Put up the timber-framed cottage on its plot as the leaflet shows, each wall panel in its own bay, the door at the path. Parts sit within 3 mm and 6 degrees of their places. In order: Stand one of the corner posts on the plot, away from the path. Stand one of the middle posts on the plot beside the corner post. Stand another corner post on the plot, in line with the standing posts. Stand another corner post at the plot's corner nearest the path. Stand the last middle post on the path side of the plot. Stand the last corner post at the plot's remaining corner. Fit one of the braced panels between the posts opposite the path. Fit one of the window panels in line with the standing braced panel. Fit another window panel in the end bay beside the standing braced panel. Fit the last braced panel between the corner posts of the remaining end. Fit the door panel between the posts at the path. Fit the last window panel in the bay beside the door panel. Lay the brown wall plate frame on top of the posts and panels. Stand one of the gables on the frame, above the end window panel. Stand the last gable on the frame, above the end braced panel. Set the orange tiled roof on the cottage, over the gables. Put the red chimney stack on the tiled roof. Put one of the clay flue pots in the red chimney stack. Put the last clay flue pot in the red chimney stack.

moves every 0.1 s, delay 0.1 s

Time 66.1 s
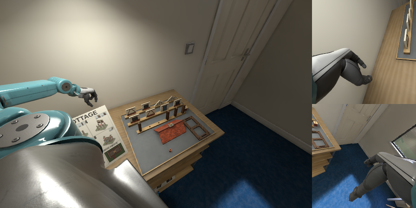C542 R600578263500600500568500573096t515488623i521606624m504606625e617554185 L401613380500600502481502402017t515476624i515431626m506457574e381542289 E543541

L554500509500511499500e508504523
L555500508500511500500e510502525
L555501507500511500500e512502527
L555502505499511500500
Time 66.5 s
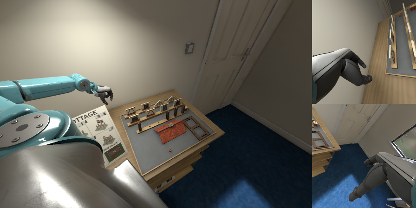C542 R600578263500600500568500573096t515488623i521606624m504606625e617554185 L424612384501600502465502406017t515476624i515431626m506457574e385542299 E543541

L555501504499511500500
L555501502500511500500
L555501501500511499500
L555502500500511499500
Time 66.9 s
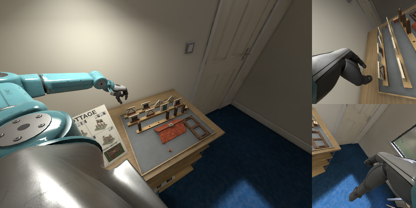C542 R600577263500600500568500573096t515488623i521606624m504606625e617554185 L448612385500600501450501413017t515476624i515431626m506457574e391542311 E543541

L555502499500511500500
L555502497500511500500
L555503496500512500500
L555503494500512500500
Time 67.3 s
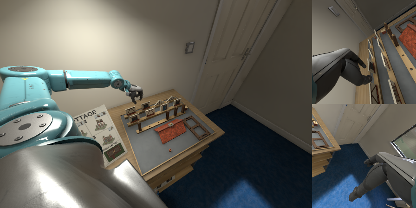C542 R600577263500600500568500573096t515488623i521606624m504606625e617554185 L471613385501600501436501423017t515476624i515431626m506457574e401543323 E543541

L554503493500512500500e532500525
L554504492500513500500
L554504491500513500500
L553507488500513500500
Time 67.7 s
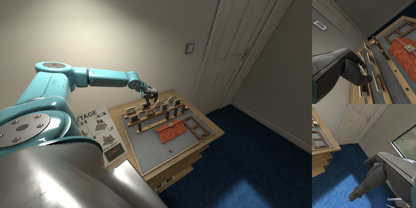C542 R600578263500600500568500573096t515488623i521606624m504606625e617554185 L495615382500600500423501436017t515476624i515431626m506457574e415545334 E543541

L552508488500514500500
L541512490500511500500
L524514494500506500500
L509513497500503500500e511502503
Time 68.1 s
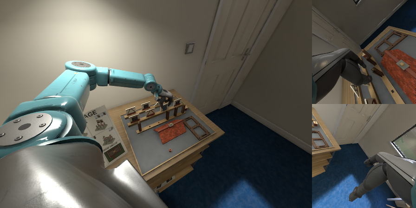C542 R600578263500600500568500573096t515488623i521606624m504606625e617554185 L516619377500600500413500451017t515476624i515431626m506457574e431547341 E543541

hold
L500501500
hold
hold
hold
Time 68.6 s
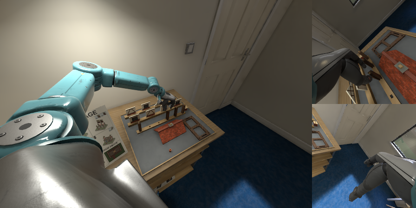C542 R600578263500600500568500573096t515488623i521606624m504606625e617554185 L518622376500600500411500454017t515476624i515431626m506457574e434548342 E543541

L501506502
L501512503
L501517502
L501519501
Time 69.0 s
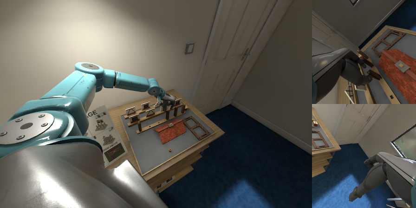C542 R600578263500600500568500573096t515488623i521606624m504606625e617554185 L519626377500600500411500454017t515476624i515431626m506457574e435549342 E543541

L500517501
L500514500
L500508500
hold
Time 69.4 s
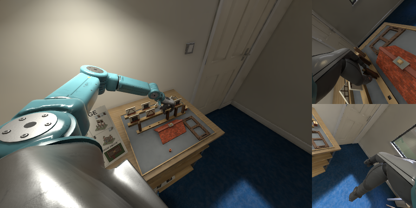C542 R600578263500600500568500573096t515488623i521606624m504606625e617554185 L519632377500600500411500454017t515476624i515431626m506457574e438552342 E543541

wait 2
Lt500496500i500506500
hold
Lt500496500i500506500
Lt500496500i501506500
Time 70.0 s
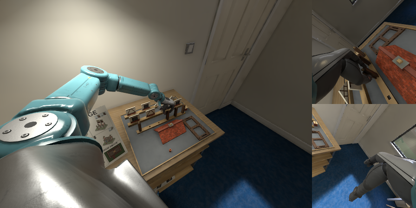C542 R600578263500600500568500573096t515488623i521606624m504606625e617554185 L519633377500600500411500454013t515473624i515434626m506457574e438552342 E543541

Li501506500
Lt500497500i501506500
Lt499497500i500506500
Lt500501500i500503500
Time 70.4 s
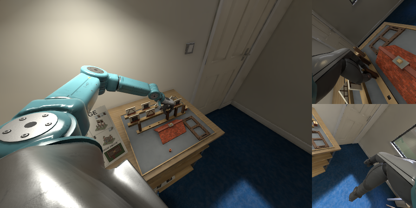C542 R600578263500600500568500573096t515488623i521606624m504606625e617554185 L519633377500600500411500454006t515470624i516441626m506456574e438552342 E543541

Lt500496499i500506498
Lt501490497i502510496m500500497
Lt501486496i502512495
Lm500500497
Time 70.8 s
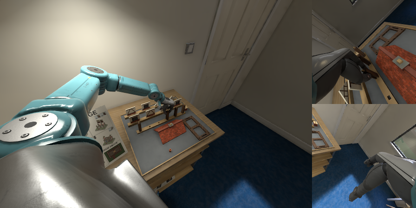C542 R600578263500600500568500573096t515488623i521606624m504606625e617554185 L519633377500600500411500454005t515470624i516444626m506456574e438552342 E543541

L500496500t502486496i502512496m500500497
L500489500m500500497
L500481500m500500497
L500475500
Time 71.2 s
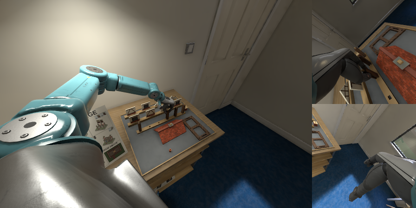C542 R600578263500600500568500573096t515488623i521606624m504606625e617554185 L519631377500600500411500454004t515469624i516444626m506456569e437551342 E543541

L494471499500499500500i502513495m500500497
L482469498500498500500
L469470496500497500500
L457475494500495500500m500500497
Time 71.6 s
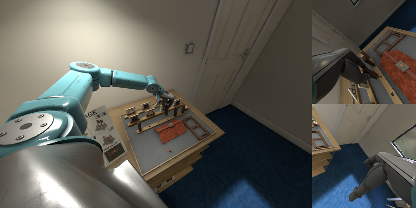C542 R600578263500600500568500573096t515488623i521606624m504606625e617554185 L515619377500600500412500452004t515469624i517444626m506456566e430547340 E543541

L450481493500493500500
L448485493499492500500
L446489494499491500500m500499498
L446492495499489501500
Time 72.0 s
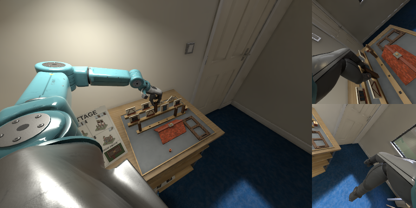C542 R600578263500600500568500573096t515488623i521606624m504606625e617554185 L496610374500600500417500444004t515469624i517444626m506456564e412544331 E543541

L445493495500488501500e465499465
Re500501501 L445494496500487500500e466502462
L445495496499486500500e470503461
L446495496499485500500
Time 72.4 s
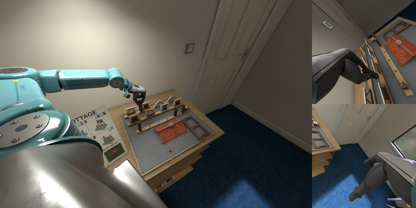C542 R600578263500600500568500573096t515488623i521606624m504606625e617554185 L472606372500600501428500430004t515469624i517444626m506455562e395543316 E543541

L445497497500484501500
L445498498500484501500
L445498498500483500500e484502463
L445499498500482500500
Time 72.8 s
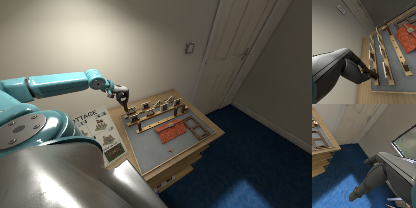C542 R600578263500600500568500573096t515488623i521606624m504606625e617554185 L448605371500600500446500416004t515469624i517444626m506455562e385543299 E543541

L445500498500482501500
L444500499499482501500
L445501499499482500500e494501474
L445502499500482500500e496502478
